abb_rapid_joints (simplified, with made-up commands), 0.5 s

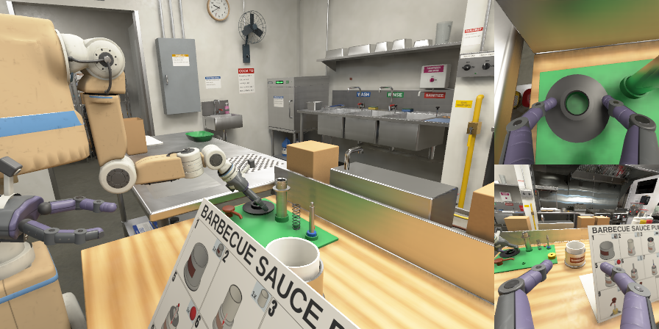R joints 0 -6 -39 107 -25 -33 94, 337 152 238, 47 86 -20, 88 -48 0, 75, tips 0 -46 146, 0 45 146. L joints -5 -5 72 104 -2 -59 96, 131 679 35, 17 60 -78, 96 -27 0, 71, tips 0 48 146, 0 -39 147. Torso joints 641. Camera 806 59 436, -73 63 -28, 66 75 -5
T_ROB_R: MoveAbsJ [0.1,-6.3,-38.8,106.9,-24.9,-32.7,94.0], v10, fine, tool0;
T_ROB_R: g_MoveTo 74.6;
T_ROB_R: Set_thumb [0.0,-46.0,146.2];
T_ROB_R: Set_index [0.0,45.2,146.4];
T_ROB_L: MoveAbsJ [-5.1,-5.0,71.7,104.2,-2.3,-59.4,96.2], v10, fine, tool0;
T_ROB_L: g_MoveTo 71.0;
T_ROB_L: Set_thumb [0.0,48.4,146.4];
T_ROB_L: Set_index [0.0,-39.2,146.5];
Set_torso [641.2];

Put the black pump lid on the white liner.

T_ROB_R: g_MoveTo 74.7;
T_ROB_R: Set_thumb [0.0,-46.5,146.2];
T_ROB_R: Set_index [0.0,45.2,146.1];
T_ROB_L: MoveAbsJ [-5.1,-5.0,71.8,104.2,-2.4,-59.4,96.2], v10, fine, tool0;
T_ROB_L: g_MoveTo 62.9;
T_ROB_L: Set_thumb [0.0,41.0,146.4];
T_ROB_L: Set_index [0.0,-37.9,146.8];
